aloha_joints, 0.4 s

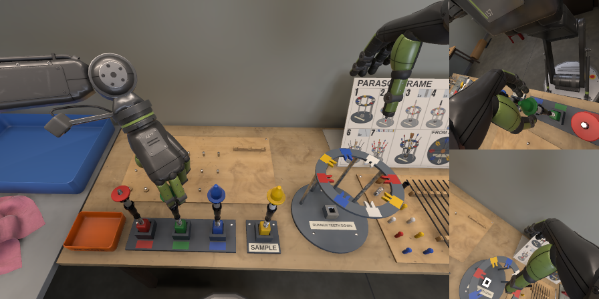R joints 108 63 -69 119 -95 97 -125, 423 -253 412, 0 0 -100, 100 0 0, 96, tips 15 -12 123, 21 106 124, 4 106 125, -13 107 122, -28 104 102. L joints 107 45 -107 112 136 -74 -82, 326 118 238, -1 0 -100, 74 67 0, 44, tips 15 -17 124, 23 -76 125, 7 -76 126, -10 -40 66, -22 -39 59. Torso joints 419. Base. Head 0 49. Camera 101 -1 619, 66 0 -75, 0 -100 0
[1.865, 0.785, -1.862, 1.951, 2.382, -1.284, -1.429, 0.45, 0.015, -0.017, 0.124, 0.023, -0.076, 0.125, 0.007, -0.076, 0.126, -0.010, -0.040, 0.066, -0.022, -0.039, 0.059, 1.890, 1.098, -1.211, 2.085, -1.666, 1.701, -2.186, 1.00, 0.015, -0.012, 0.123, 0.021, 0.106, 0.124, 0.004, 0.106, 0.125, -0.013, 0.107, 0.122, -0.028, 0.104, 0.102, 0.419, 0.000, 0.000, 0.000, -0.001, 0.850]

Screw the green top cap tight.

[1.862, 0.777, -1.860, 1.941, 2.383, -1.281, -1.423, 0.36, 0.015, -0.022, 0.124, 0.023, -0.072, 0.125, 0.007, -0.071, 0.126, -0.010, -0.040, 0.066, -0.021, -0.039, 0.059, 1.890, 1.097, -1.210, 2.085, -1.666, 1.701, -2.185, 1.00, 0.015, -0.012, 0.123, 0.021, 0.106, 0.124, 0.004, 0.106, 0.125, -0.013, 0.107, 0.122, -0.028, 0.104, 0.102, 0.419, 0.000, 0.000, 0.000, -0.002, 0.849]
